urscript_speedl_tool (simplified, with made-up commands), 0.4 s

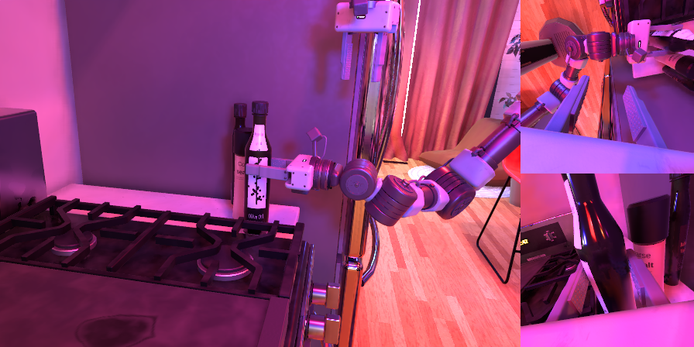R -7 246 844, -95 0 32, 32 0 95, 54. L 199 53 813, 0 100 0, -79 0 61, 53. Camera 405, 1 30 95, 100 -4 0

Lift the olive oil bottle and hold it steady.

right: speedl(in_tool([0.003, -0.004, 0.002, 0.00, 0.00, 0.00]), a=5)
right: rq_move(152)
left: speedl(in_tool([0.000, 0.000, 0.000, 0.00, 0.00, 0.00]), a=5)
left: rq_move(124)
